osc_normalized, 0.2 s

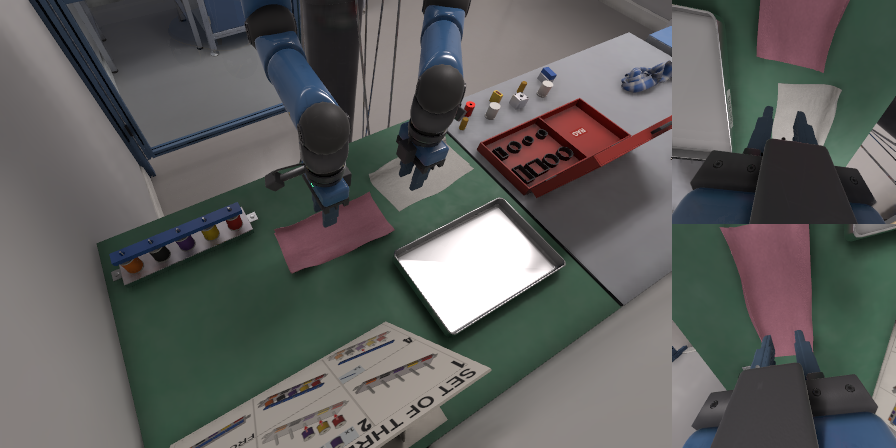R 486 -187 940, 0 0 -100, 98 20 0, 31. L 447 15 941, -1 0 -100, -98 -20 1, 31. Base. Camera 869 -288 1530, -50 16 -85, 28 96 2

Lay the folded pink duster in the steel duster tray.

[0.191, -0.225, 0.024, 0.008, 0.005, -0.025, 0.35, 0.210, -0.222, 0.020, -0.006, 0.008, -0.024, 0.34, 0.000, 0.000, 0.000]
